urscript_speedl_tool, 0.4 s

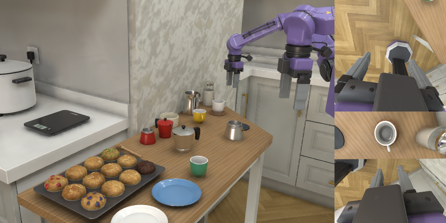R 340 474 1760, 0 100 0, -50 0 86, 38. L 353 297 950, 0 100 0, -7 0 100, 94. Base. Camera 619, 0 34 94, 100 -1 0

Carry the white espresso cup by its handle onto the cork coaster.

speedl(in_tool([-0.007, 0.000, -0.018, 0.00, 0.00, 0.00]), a=5) # right
rq_move(153) # right
speedl(in_tool([0.000, 0.000, 0.000, 0.00, 0.00, 0.00]), a=5) # left
rq_move(0) # left
set_base([0.000, 0.000, 0.000])
